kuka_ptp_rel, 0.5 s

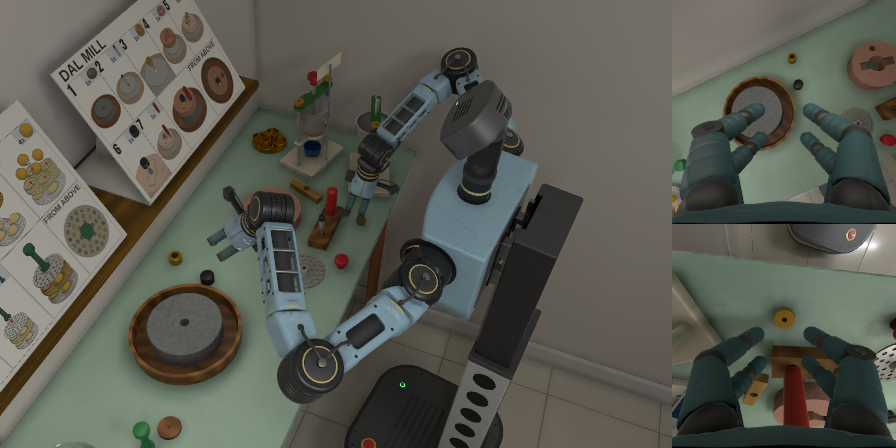R joints 105 53 -123 130 -105 64 155, 387 -165 57, 15 4 -99, -25 97 0, 40, tips 19 -28 131, 19 28 131, -19 28 131, -19 -28 131. L joints 113 81 -88 128 -94 81 -59, 466 283 299, 55 -7 -83, -27 -96 -10, 39, tips 18 27 131, 19 -28 131, -19 -27 131, -19 27 131. Torso joints 729. Base. Camera -149 1011 1386, 31 -61 -73, -87 -49 4

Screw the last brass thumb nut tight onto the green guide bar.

R: PTP_REL {A1 -7.56, A2 -1.11, A3 1.13, A4 -2.66, A5 -6.25, A6 -1.40, A7 1.45}
R: GRIP(22.6)
R: SET_thumb({thumb_x 0.0, thumb_y 10.1, thumb_z -2.0})
R: SET_index({index_x 0.0, index_y -16.2, index_z -4.0})
R: SET_middle({middle_x 0.0, middle_y -16.2, middle_z -4.0})
R: SET_ring({ring_x 0.0, ring_y 16.2, ring_z -4.0})
L: PTP_REL {A1 -0.23, A2 0.18, A3 -0.20, A4 0.22, A5 -0.30, A6 -0.32, A7 0.06}
L: GRIP(39.4)
SET_torso({t1 2.4})
